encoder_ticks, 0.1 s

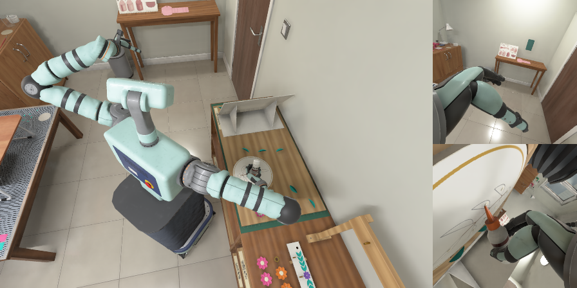R joints 43 92 -100 109 -115 -58 116, 373 -331 68, 94 26 -20, -29 95 -9, 28, tips 13 16 104, 18 56 105, 4 58 105. L joints 76 143 -26 136 -111 86 -73, 329 386 540, 80 -17 -57, -21 -98 0, 81, tips 13 10 103, 18 -89 104, 3 -89 105. Torso joints 266. Base. Camera -171 -441 1065, 45 31 -83, 59 -81 1
2540,3092,914,3283,741,1389,3364,28,13,16,104,18,56,105,4,58,105,2915,3675,1747,3600,789,3028,1222,81,13,10,103,18,-89,104,3,-89,105,266,0,0,2048

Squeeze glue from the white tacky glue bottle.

2551,3103,917,3280,731,1390,3388,13,13,28,102,18,48,103,4,55,104,2914,3675,1748,3600,789,3028,1223,81,13,10,103,18,-89,104,3,-89,105,266,0,0,2048
